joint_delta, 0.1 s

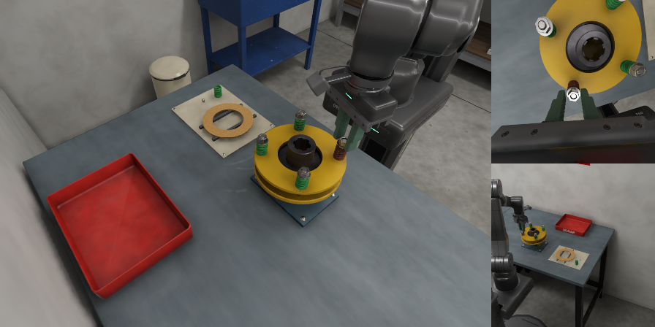R joints -26 22 101 0 57 43, 439 112 170, 0 0 -100, -29 -96 0, 25. Torso joints 493. Base. Camera 843 299 581, -41 -49 -77, -76 65 -1

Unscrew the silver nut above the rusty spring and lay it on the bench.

R502500498501502788500 B500500500
